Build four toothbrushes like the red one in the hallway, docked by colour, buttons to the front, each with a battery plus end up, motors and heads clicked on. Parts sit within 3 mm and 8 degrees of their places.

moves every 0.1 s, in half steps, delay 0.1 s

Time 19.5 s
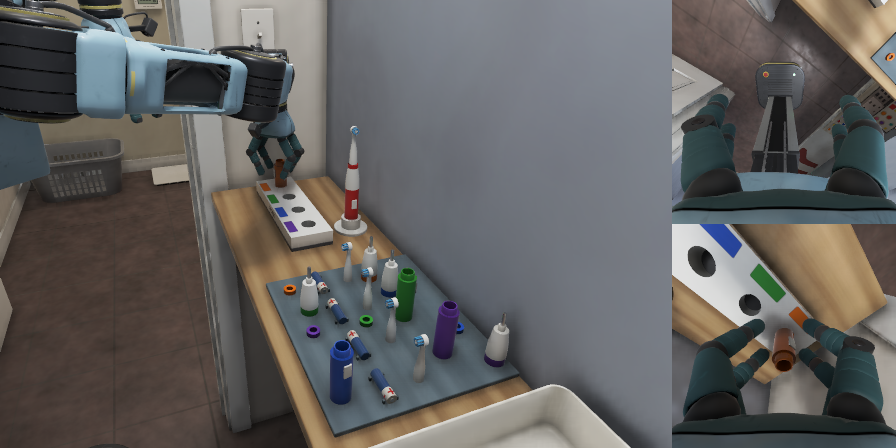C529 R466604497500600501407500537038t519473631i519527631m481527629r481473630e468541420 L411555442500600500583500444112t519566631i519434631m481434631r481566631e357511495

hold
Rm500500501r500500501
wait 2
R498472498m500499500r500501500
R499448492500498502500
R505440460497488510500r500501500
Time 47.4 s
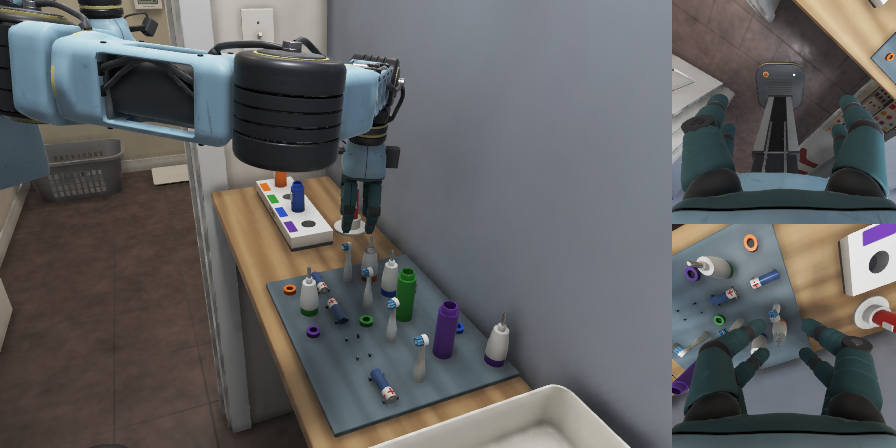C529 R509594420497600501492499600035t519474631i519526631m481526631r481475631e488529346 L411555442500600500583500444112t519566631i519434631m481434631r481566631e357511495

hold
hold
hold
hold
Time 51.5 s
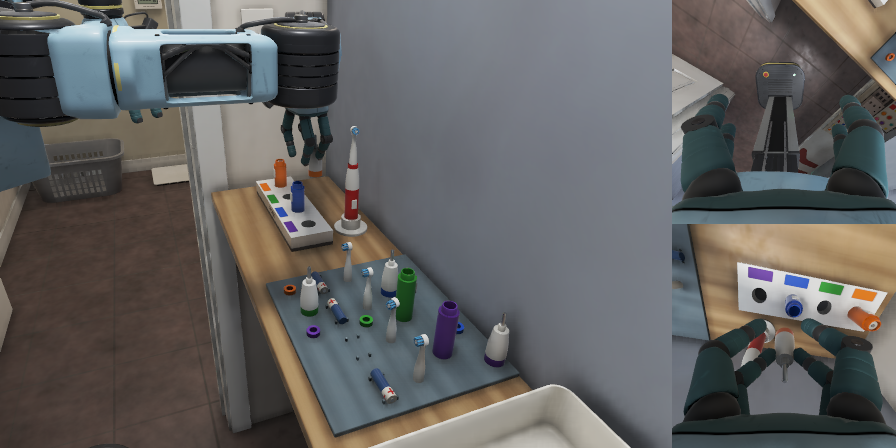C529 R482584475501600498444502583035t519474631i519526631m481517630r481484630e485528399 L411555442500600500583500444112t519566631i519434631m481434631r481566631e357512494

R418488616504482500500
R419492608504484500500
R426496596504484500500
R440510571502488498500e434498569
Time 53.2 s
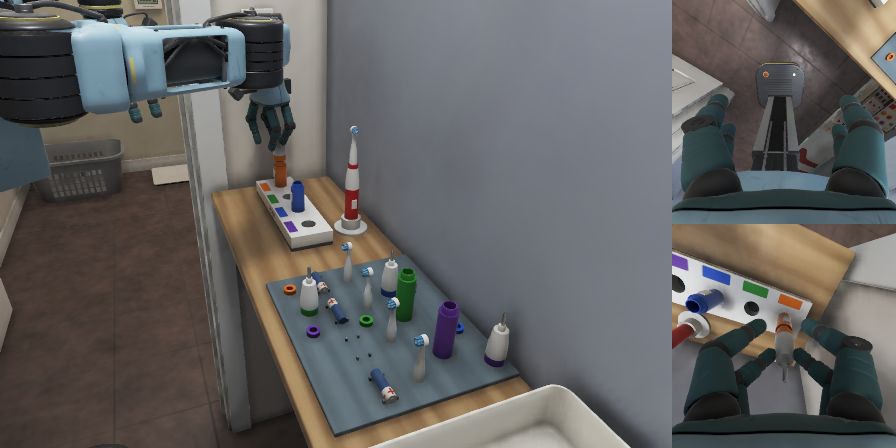C529 R465588499501600501433499575035t519474631i519526631m481517630r481484630e468530421 L411555442500600500583500444112t519566631i519434631m481434631r481566631e357512494

R498512498
hold
hold
hold
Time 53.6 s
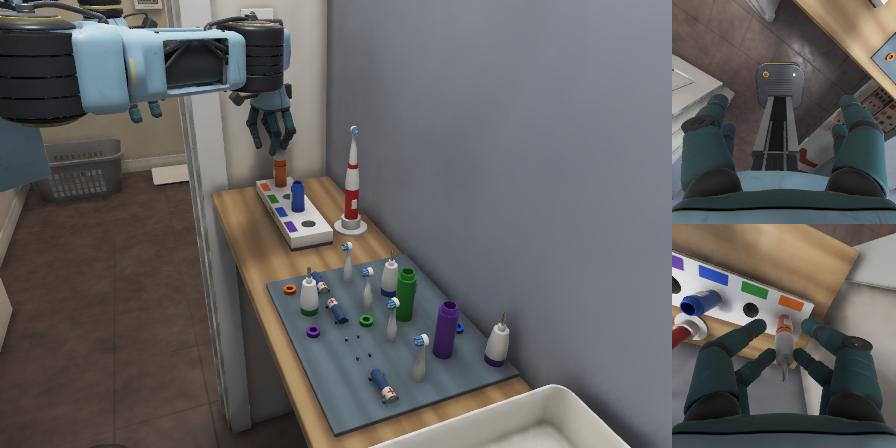C529 R465590499501600501433499575035t519474631i519526631m481517630r481484630e468531421 L411555442500600500583500444112t519566631i519434631m481434631r481566631e357512494

hold
R498506498
R498514498
R498524498
R498532498
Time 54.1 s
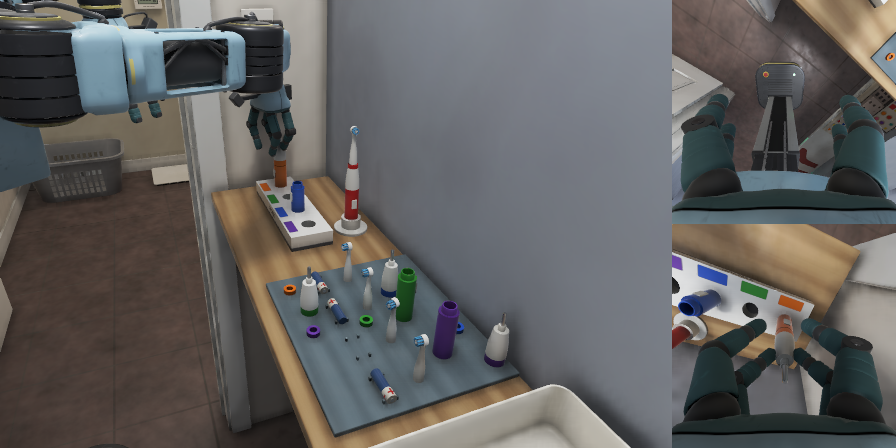C529 R465591499501600502433499575035t519474631i519526631m481517630r481484629e468532421 L411555442500600500583500444112t519566631i519434631m481434631r481566631e357512494

R498538498
R500542498
hold
R502536498496500504500
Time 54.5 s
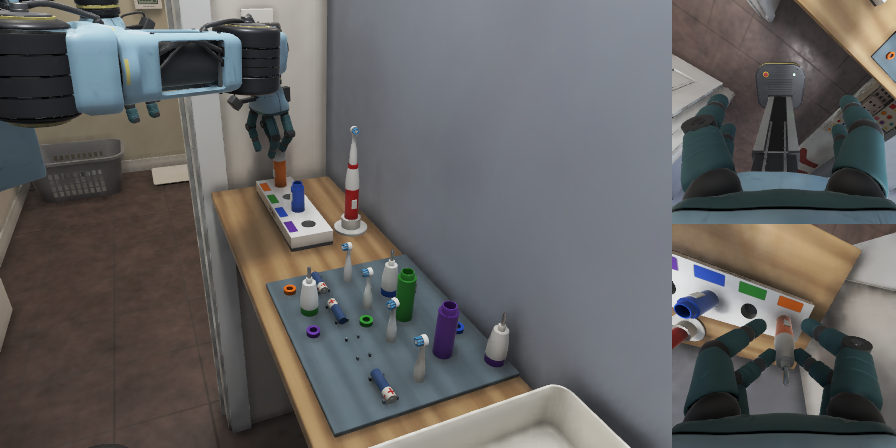C529 R464592499502600503434499575035t519474631i519526631m481517628r481485628e468533421 L411555441500600500583500444112t519566631i519434631m481434631r481566631e357512495

R502524498
R502512498
R502498498
R500488498
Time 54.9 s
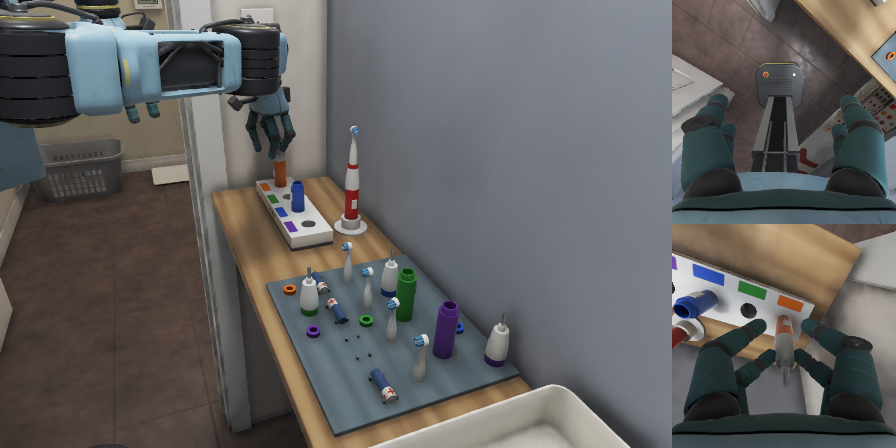C529 R465592499502600503434499575035t519474631i519526631m481517628r481484628e468532421 L411555442500600500583500444112t519566631i519434631m481434631r481566631e357512495

R498480496
R496478496
R496480496
hold
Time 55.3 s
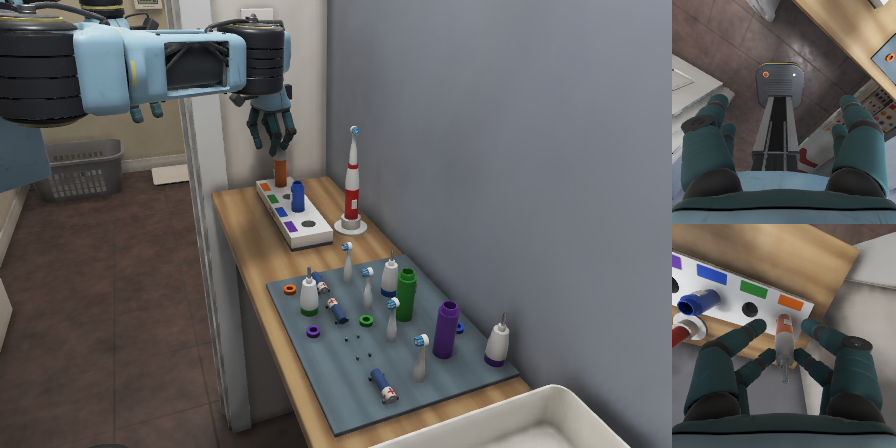C529 R465590499500600501434499575035t519474631i519526631m481517629r481484629e469531421 L412555442500600500583500444112t519566631i519434631m481434631r481566631e357512494

hold
hold
hold
R498506498
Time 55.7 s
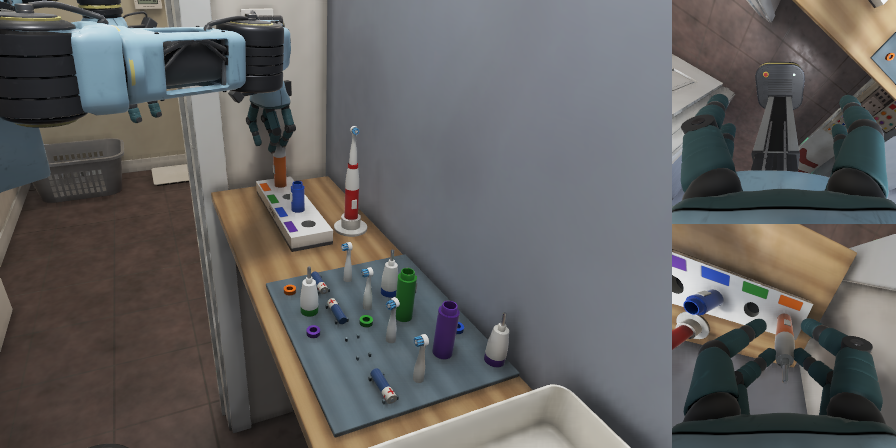C529 R465589499500600501434499575035t519474631i519526631m481517629r481484629e468531421 L411555442500600500583500444112t519566631i519434631m481434631r481566631e357512494

R498512498
R498514498
R498512498
hold
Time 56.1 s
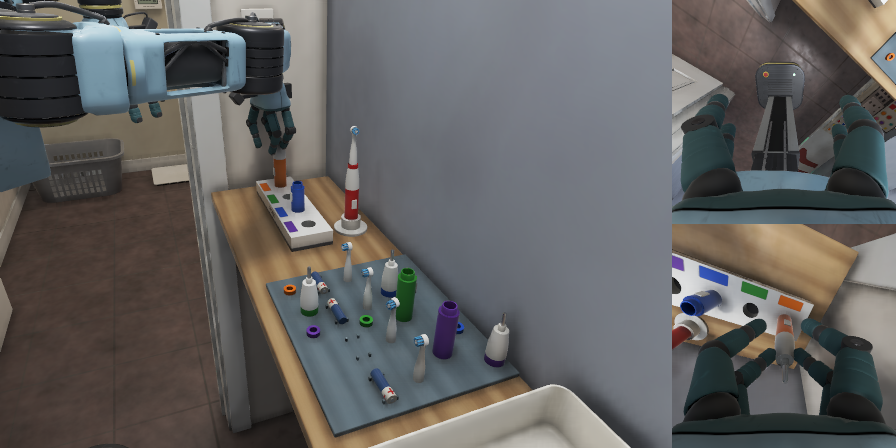C529 R465590499500600501434499575035t519474631i519526631m481517629r481484629e468532421 L411555442500600500583500444112t519566631i519434631m481434631r481566631e357512494

hold
hold
Rm500512500r500488500
Rm500511499r500489499
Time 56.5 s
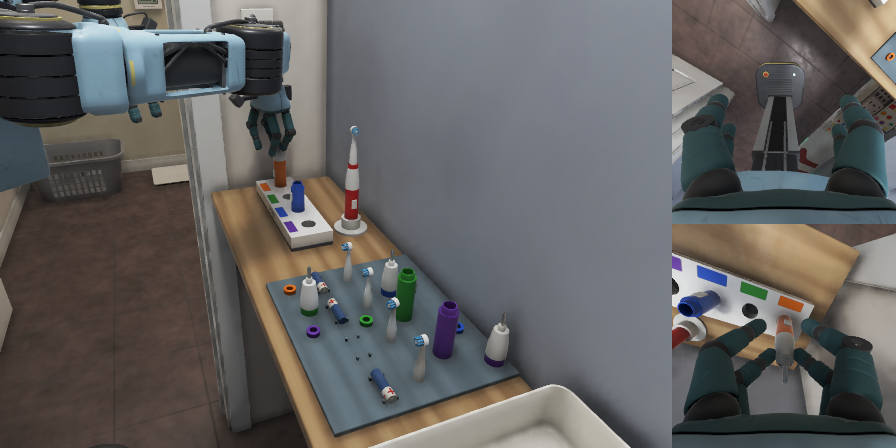C529 R465591499500600501433499575035t519474631i519526631m481518629r481483629e468532421 L411555442500600500583500444112t519566631i519434631m481434631r481566631e357512494

Rm500510498r500491498
R498500498m500508500r500491500
Rm500501502r500497502
Rm500498502r500500502
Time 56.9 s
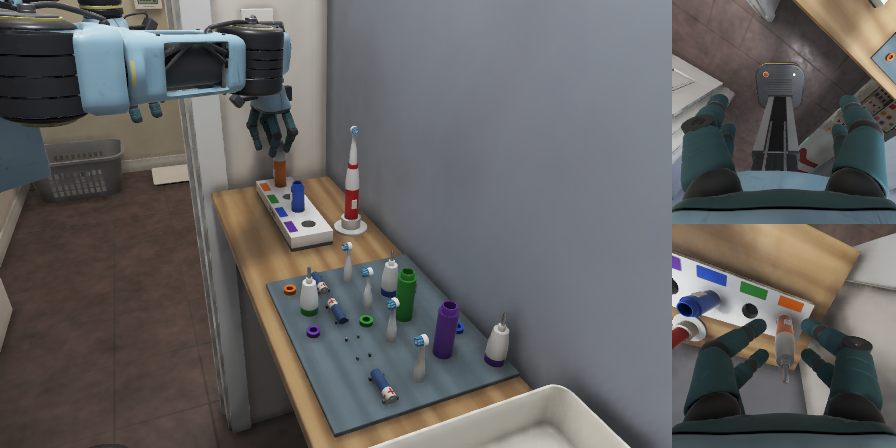C529 R465591499500600501434499575035t519474631i519526631m481529629r481472629e468532421 L411555442500600500583500444112t519566631i519434631m481434631r481566631e357512494

Rm500497502r500502502
Rr500502501
hold
Rm500499500
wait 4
R498498496
hold
hold
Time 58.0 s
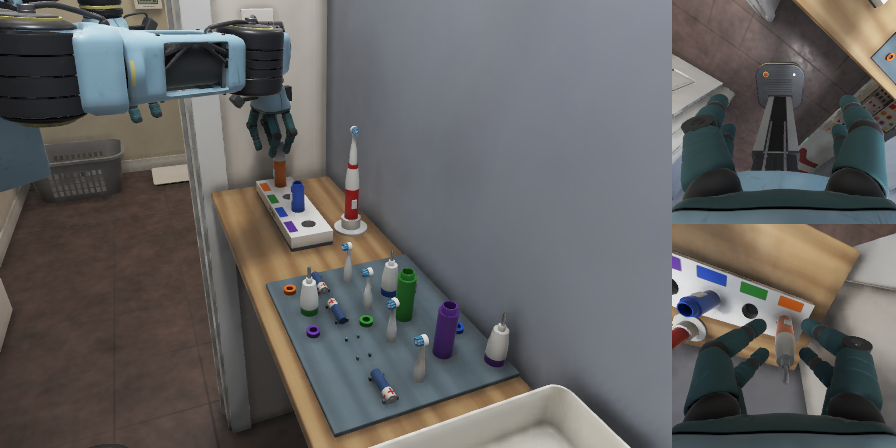C529 R465591499500600501433499575035t519474631i519526631m481526631r481474631e468532421 L411555442500600500583500444112t519566631i519434631m481434631r481566631e357512494

hold
R498472498t500504500i500497500m500496500r500504500
R498442496t500510497i500486496m500487496r500514496
R495412482498500504500t500503500i500497500m500497500r500503500e513456491
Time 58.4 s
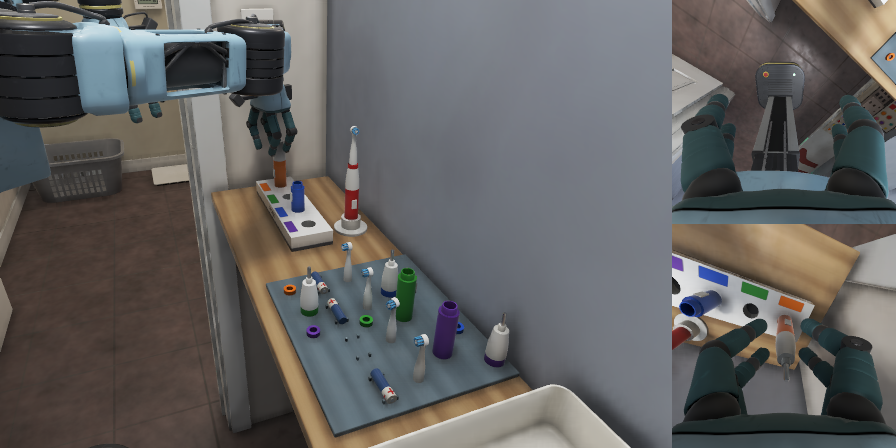C529 R465588499500600501434499575027t519478631i519522630m481522630r481478630e469531421 L411555442500600500583500444112t519566631i519434631m481434631r481566631e357512494

R493404459493500507500t500511497i500484495m500484495r500516495
R492432423489508513500t500497501i500504502m500504502r500496502
R493472389485518517500
R499512367480526518500
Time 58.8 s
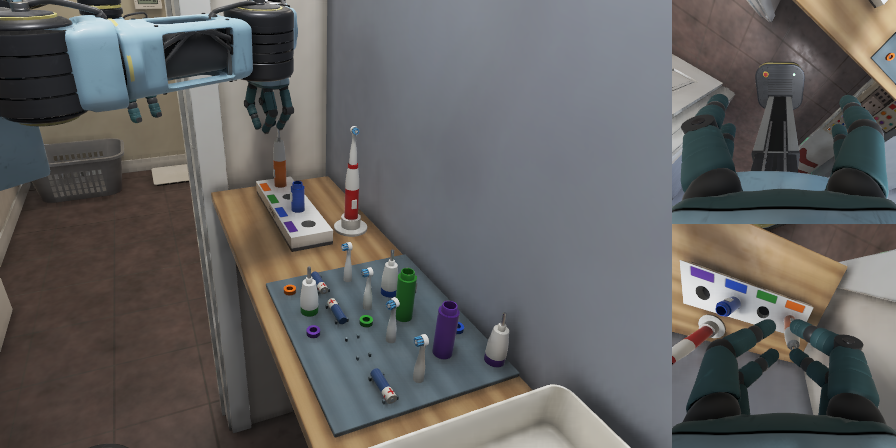C529 R464577489495600497436499577021t519481630i519518630m481518630r481482630e475526414 L411555442500600500583500444112t519566631i519434631m481434631r481566631e357512495

R503536358481530516500m500504501
R508548356481534512500i500502500
R510556356483534511500
R512560356486536505500e544520377
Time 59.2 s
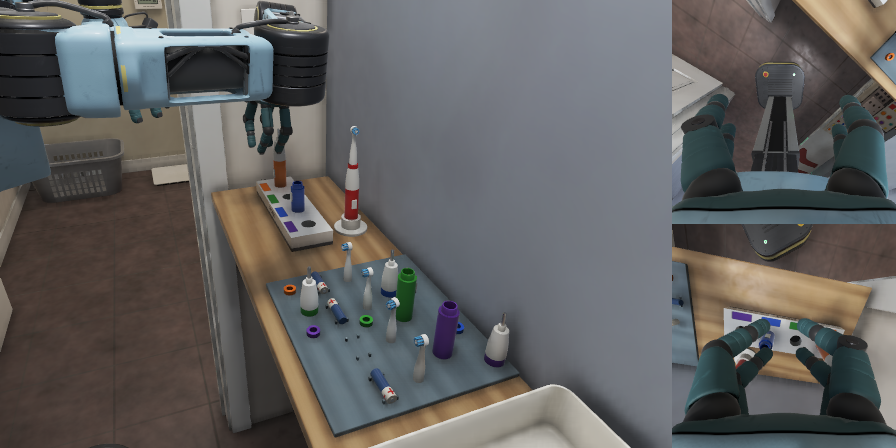C529 R466583467487599490450502587027t519478631i519522631m481522631r481479631e486531397 L411555442500600500583500444112t519566631i519434631m481434631r481566631e357512495

R515562359488536503500
R517562359492538497500
R519562359494540496500
R521560359497542492500
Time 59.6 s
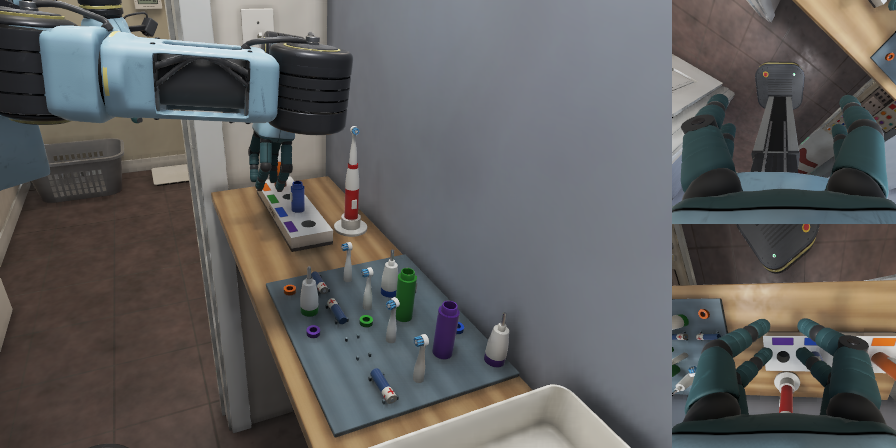C529 R469593446485598489469506595028t519478631i519522631m481522631r481478631e491533376 L411555442500600500583500444112t519566631i519434631m481434631r481566631e357511495

R521560359501544488500
R521556363503546486500
R519552369505546484500
R518548381507546485500
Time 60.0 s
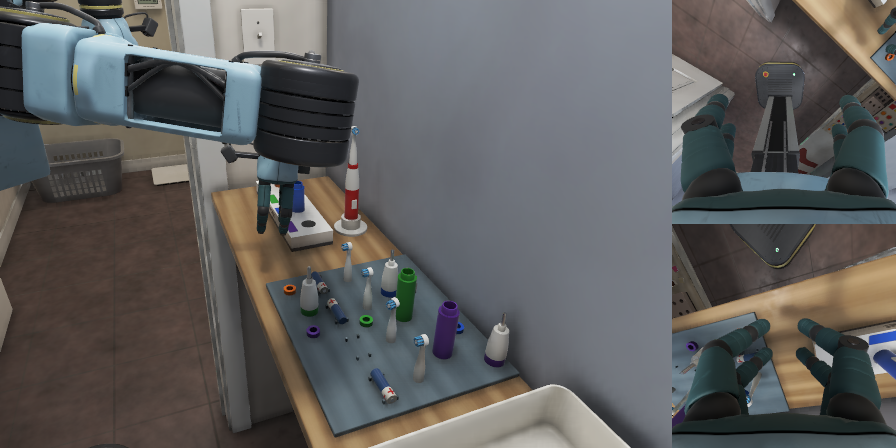C529 R474602424489599494493505600028t519478631i519522631m481522631r481478631e490533353 L411555442500600500583500444112t519566631i519434631m481434631r481566631e357512495

R517546395507546485500
R510546421507538489500
R506542448505530492500
R502532472
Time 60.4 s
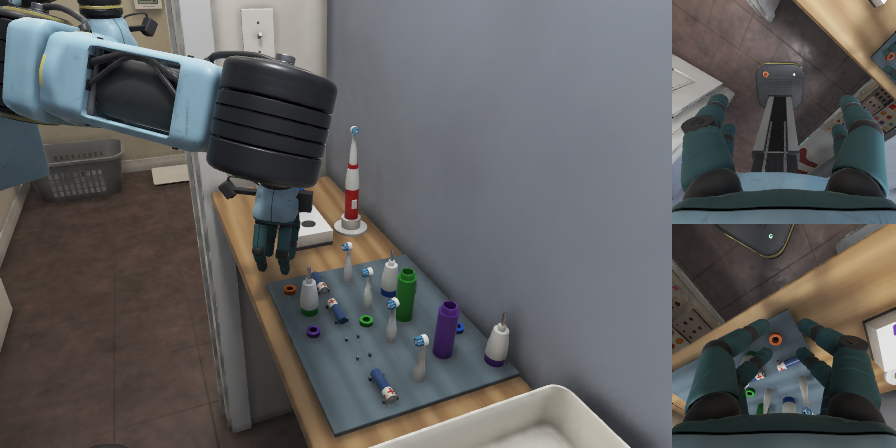C529 R476610410495600500516501599028t519478631i519522631m481522631r481478631e484530339 L411555442500600500583500444112t519566631i519434631m481434631r481566631e357512495

hold
hold
hold
hold
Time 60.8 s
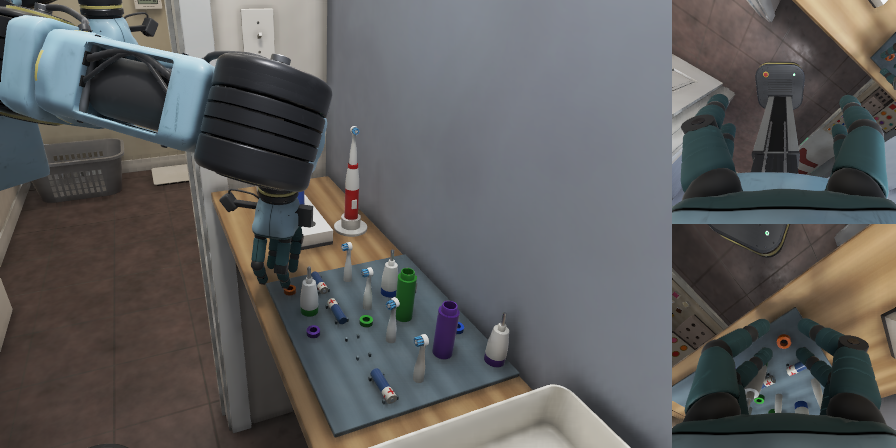C529 R477612409496600500519500598028t519478631i519522631m481522631r481478631e484530337 L411555442500600500583500444112t519566631i519434631m481434631r481566631e357512495

hold
hold
hold
R496498502
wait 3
R498512500500502498500
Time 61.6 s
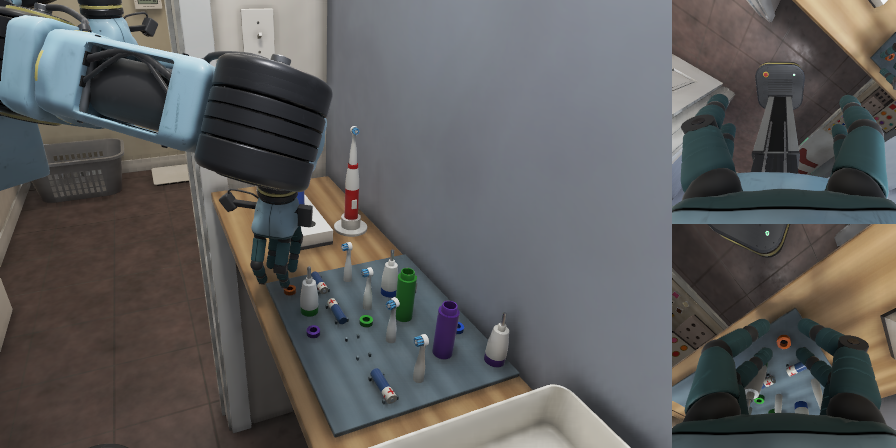C529 R477612409496600500519500598028t519478631i519522631m481522631r481478631e484530338 L411555442500600500583500444112t519566631i519434631m481434631r481566631e357512495

R498526498
R498534498
R498532498
R498522500
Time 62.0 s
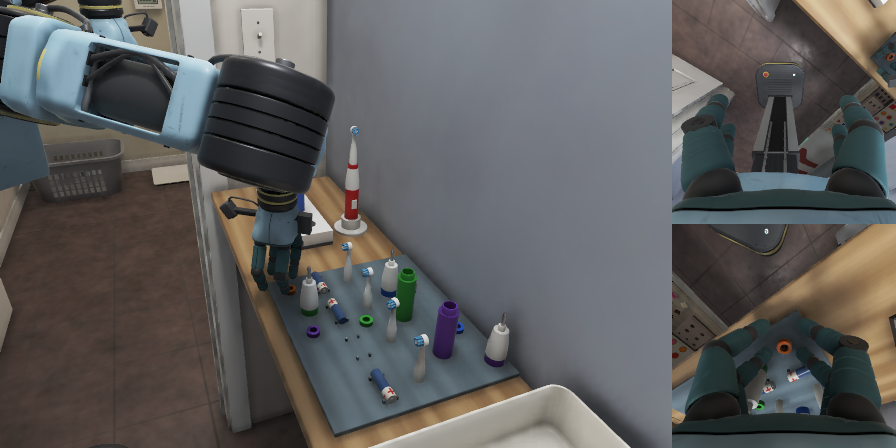C529 R477617409497600500520500598028t519478631i519522631m481522631r481478631e485531339 L411555442500600500583500444112t519566631i519434631m481434631r481566631e357512495

hold
hold
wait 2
R496500500t500504500i500495500m500495500r500505500
hold
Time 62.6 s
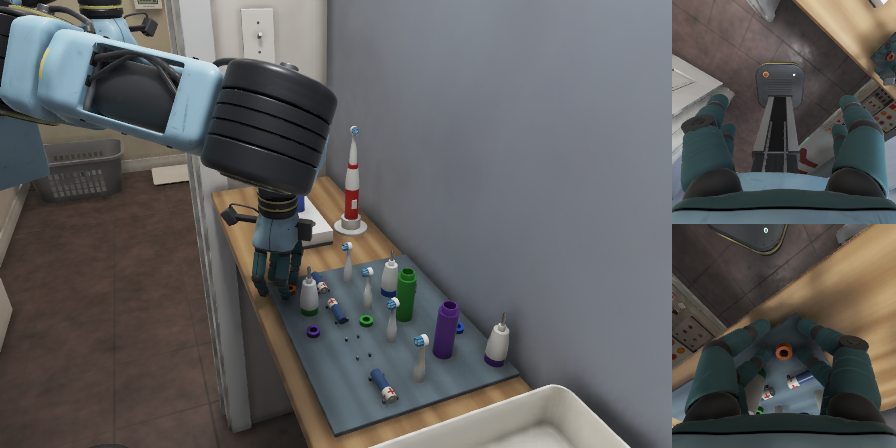C529 R477618409497600500520500598028t519478631i519522631m481522631r481478631e485531340 L411555442500600500583500444112t519566631i519434631m481434631r481566631e357512495

Rt500504500i500495500r500505500
Rt500504500i500495500m500495500r500505500
Rt500504500i500495500m500495500r500505500
R498502500t500504500i500495500m500499500r500501500
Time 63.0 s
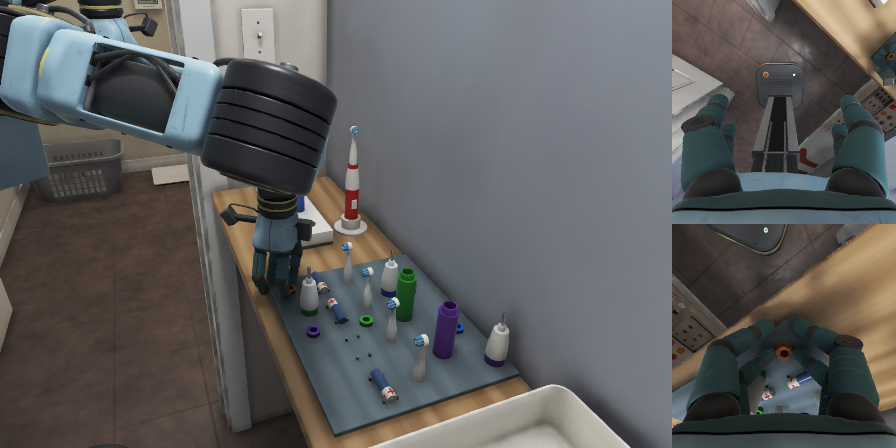C529 R477618409497600500520500598016t519484631i519516631m481517631r481483631e485531340 L411555442500600500583500444112t519566631i519434631m481434631r481566631e357512495

Rt500504500i500495500m500501499
Rt500504500i500495500
Rt500504500i500495500
Rt500504500i500495500
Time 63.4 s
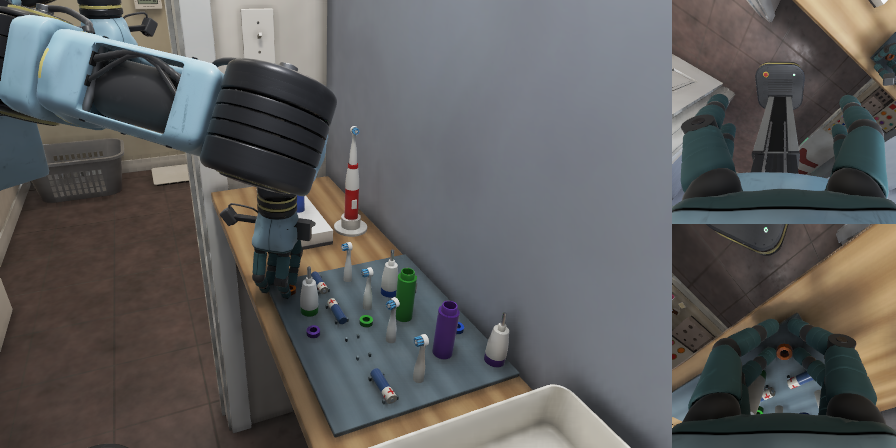C529 R477618409497600500520500598005t519489631i519510631m481518631r481483631e485531340 L411555442500600500583500444112t519566631i519434631m481434631r481566631e357512495

Rt500504500i500495500m500501500
Rt500504500i500496500
Ri500499500
Rt500501499i500498499m500498500r500503499
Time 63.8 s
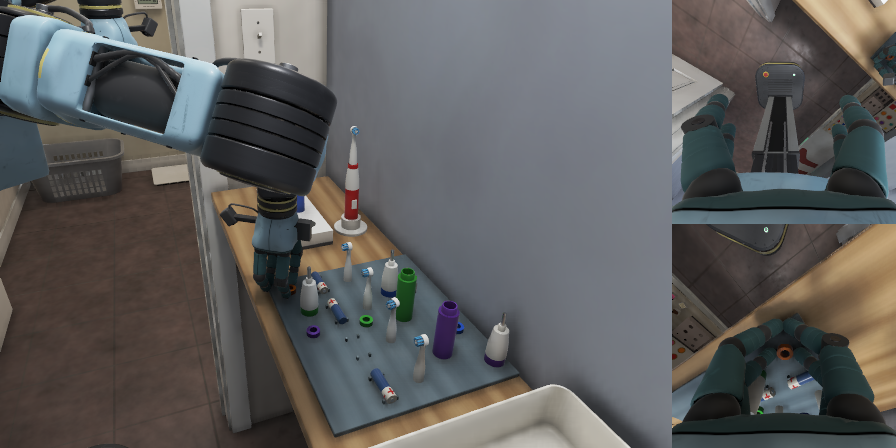C529 R477618409497600500520500598000t519493631i519506631m481519631r481484631e485531340 L411555442500600500583500444112t519566631i519434631m481434631r481566631e357512495

Rt500501499i500497499
hold
Rt500501500m500498500
R498500498
R498498498
R498494498
R498490500
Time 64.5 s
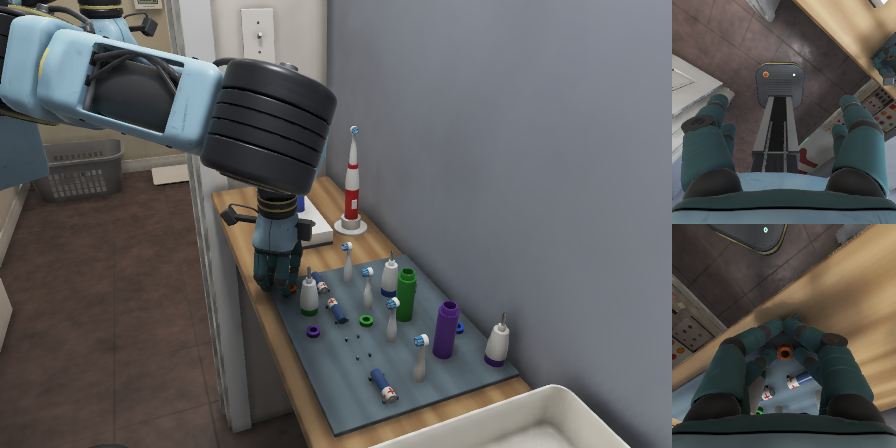C529 R477618409497600501520500598000t519492631i519506631m481518631r481484631e485531339 L411555442500600500583500444112t519566631i519434631m481434631r481566631e357512495

R498484500
R497472516498494502500
R497460536496488504500
R496448568491480507500
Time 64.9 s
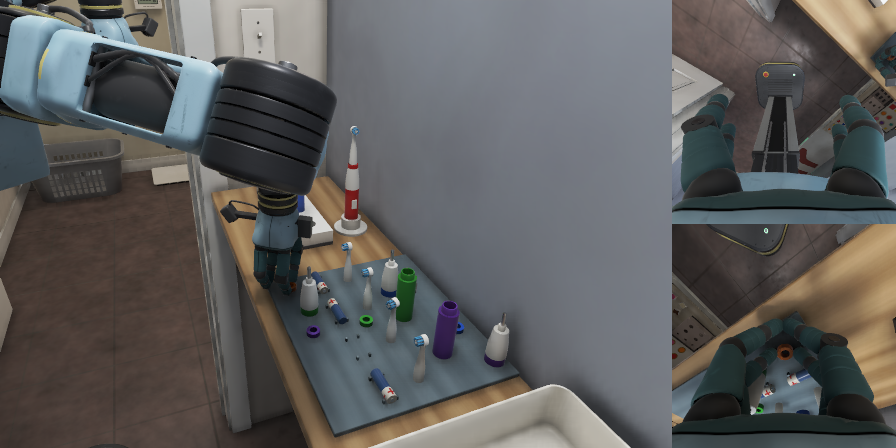C529 R477616410496600500519501598000t519492631i519506631m481518631r481484631e485531340 L411555442500600500583500444112t519566631i519434631m481434631r481566631e357511495

R496440598487474511500e536518603
R492434620485472513500e538516631
R489430632485472513500e530512645
R487428635487472511500e518508650
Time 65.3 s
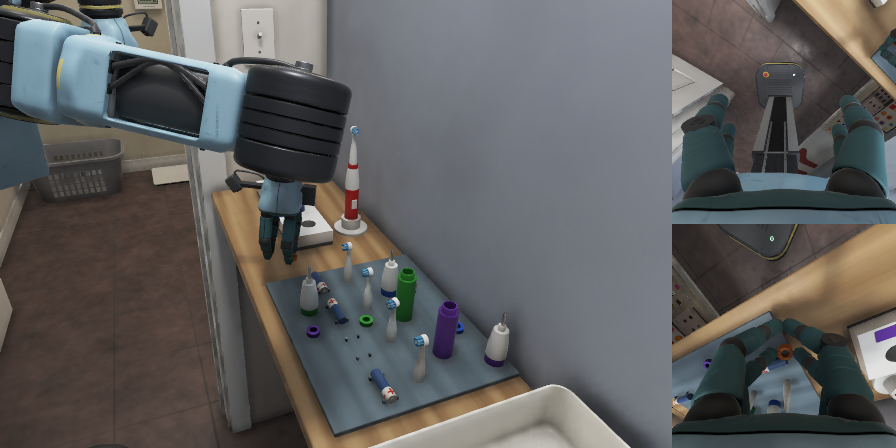C529 R476607425491599492505508600000t519492631i519506631m481518631r481484631e491534358 L412555442500600500583500444112t519566631i519434631m481434631r481566631e357511495

R483428635491474509500e506502651
R481430635493476507500e494496648
R479432633498478506500e485486639
R479430633500480504500
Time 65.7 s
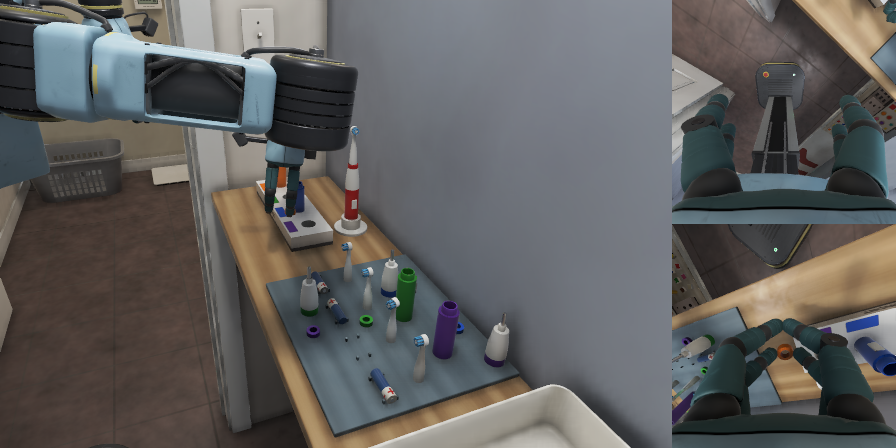C529 R474596446487598485491514599000t519492631i519506631m481518631r481484631e490534382 L411555442500600500583500444112t519566631i519434631m481434631r481566631e357511495

R477430633504482502500
R475432634506484498500
R473434634510486497500
R471436632513486493500
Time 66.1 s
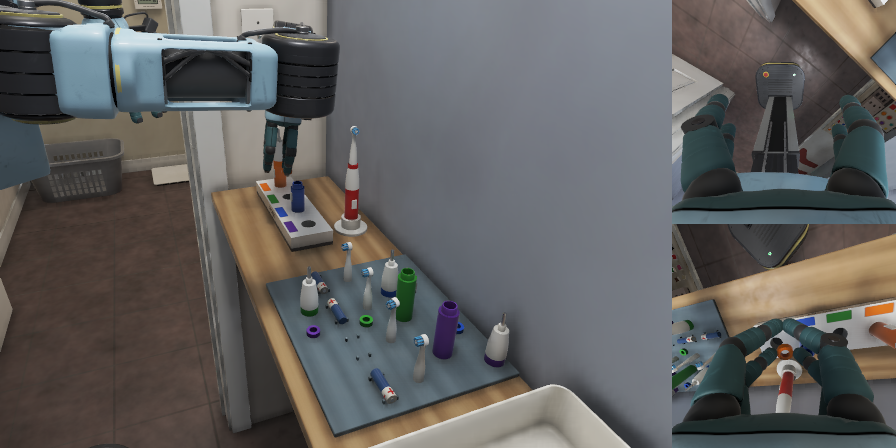C529 R471585467487598484481513597000t519492631i519506631m481518631r481484631e484530402 L411555442500600500583500444112t519566631i519434631m481434631r481566631e358511495

R471438632517488491500
R472444628519488488500
R472454622519488488500
R476478600517490487500
